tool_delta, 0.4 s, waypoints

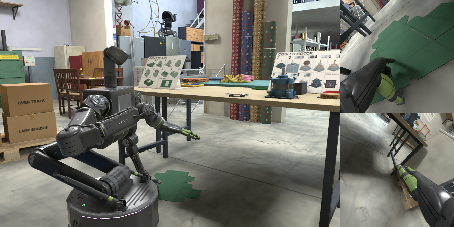R 19 351 1097, 17 98 6, 93 -18 32, 30, tips 56 104 74, 26 143 97, 4 153 102, -18 145 97, -40 123 85. L -138 965 1830, 3 100 4, -32 4 -95, 56, tips 15 -12 111, 23 -122 117, 6 -44 74, -10 -40 66, -21 -39 59. Base. Camera 968, 0 18 98, 100 1 0

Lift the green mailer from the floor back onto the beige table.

R500500500500500500501t500500500i500500501m500500500r500500500l500499501 L500499502500500500496t498499501i500507504m500500500r500500501l500500500 B500500500
